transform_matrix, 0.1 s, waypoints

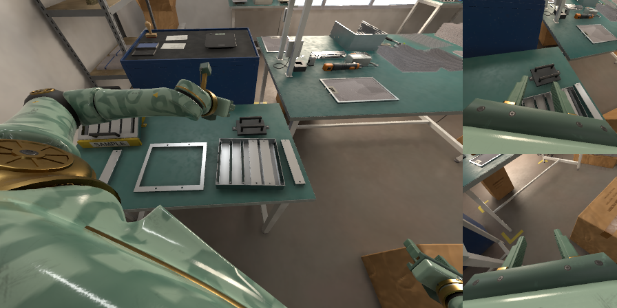R 485 -332 74, 80 0 -60, -1 -100 0, 56. L 524 336 229, 80 13 -58, 16 -99 0, 46. Base. Head 35 52. Camera 145 43 573, 50 35 -79, 57 -82 0
right matrix: 0.596 -0.006 0.803 0.485 -0.007 -1.000 -0.003 -0.332 0.803 -0.003 -0.596 0.074; gripper: 0.056
left matrix: 0.575 0.162 0.802 0.524 0.093 -0.987 0.132 0.336 0.813 -0.001 -0.582 0.229; gripper: 0.046
base: 0.000 0.000 0.000
head: 0.610 0.907

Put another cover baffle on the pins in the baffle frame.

right matrix: 0.596 -0.006 0.803 0.485 -0.006 -1.000 -0.003 -0.333 0.803 -0.003 -0.596 0.075
left matrix: 0.571 0.164 0.804 0.524 0.098 -0.986 0.131 0.336 0.815 0.004 -0.580 0.229
base: 0.008 0.003 0.152
head: 0.607 0.908
